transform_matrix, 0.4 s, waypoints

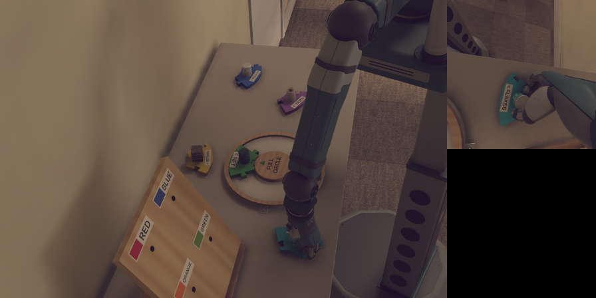R 113 513 920, 57 -19 -80, -76 25 -60, 25, tips 14 29 124, 22 67 96, 5 70 101. Base. Camera -275 1238 2039, 45 -56 -70, -83 -55 -9
matrix: -0.317 -0.758 0.571 0.113 -0.948 0.251 -0.194 0.513 0.004 -0.603 -0.798 0.920; gripper: 0.025; thumb: 0.014 0.029 0.124; index: 0.022 0.067 0.096; middle: 0.005 0.070 0.101
base: 0.000 0.000 0.000

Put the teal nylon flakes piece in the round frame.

matrix: -0.317 -0.757 0.571 0.114 -0.948 0.251 -0.195 0.512 0.005 -0.603 -0.798 0.922; gripper: 0.009; thumb: 0.016 0.043 0.121; index: 0.022 0.066 0.096
